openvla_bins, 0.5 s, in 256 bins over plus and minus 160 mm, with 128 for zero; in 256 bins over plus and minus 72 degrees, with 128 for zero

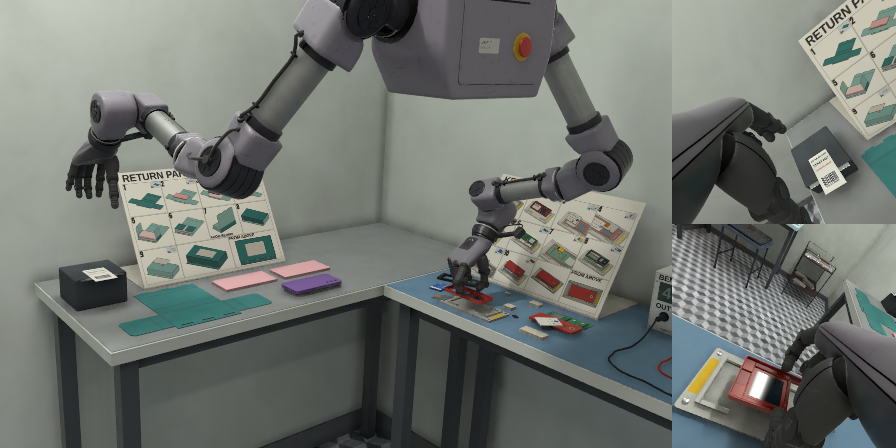R 321 168 1670, 2 99 17, -84 11 -53, 26, tips 15 19 109, 23 75 110, 5 46 63, -12 43 56, -28 40 51. L -494 -56 1485, -4 97 25, 63 22 -74, 96, tips 15 12 123, 26 -105 124, 5 -106 125, -16 -106 122, -40 -102 103. Base. Camera 607, 4 -97 -25

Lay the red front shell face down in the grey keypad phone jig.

135 138 123 128 129 128 30 128 128 128 128 128 128 128 128 128 128 128 128 128 128 128 128 128 128 128 128 128 255 128 128 128 128 128 128 128 128 128 128 128 128 128 128 128 128 128 128
